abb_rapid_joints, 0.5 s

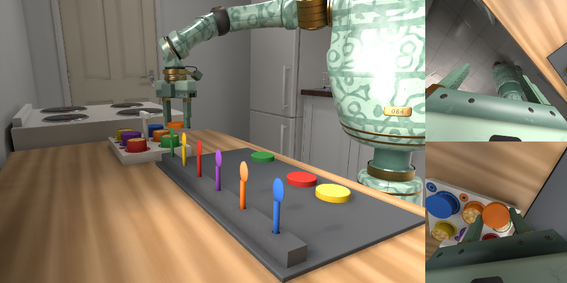R joints 72 91 -87 99 111 -82 31, 350 -541 83, 1 0 -100, -2 100 0, 57. L joints 77 52 -66 104 126 -126 93, 469 279 188, 0 0 -100, 0 -100 0, 110. Torso joints 370. Base. Camera 1025 1 234, -82 -52 -24, -53 85 -2
T_ROB_R: MoveAbsJ [71.8,90.9,-86.6,99.3,110.7,-82.4,31.2], vmax, fine, tool0;
T_ROB_R: g_MoveTo 56.9;
T_ROB_L: MoveAbsJ [77.2,52.2,-66.4,103.9,125.9,-126.3,93.2], vmax, fine, tool0;
T_ROB_L: g_MoveTo 110.0;
Set_torso [370.1];
Set_base [0.0,0.0,0.0];

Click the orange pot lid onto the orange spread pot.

T_ROB_R: MoveAbsJ [71.2,89.7,-85.1,86.3,114.9,-83.4,25.9], vmax, fine, tool0;
T_ROB_R: g_MoveTo 46.9;
Set_base [0.2,-0.1,0.0];
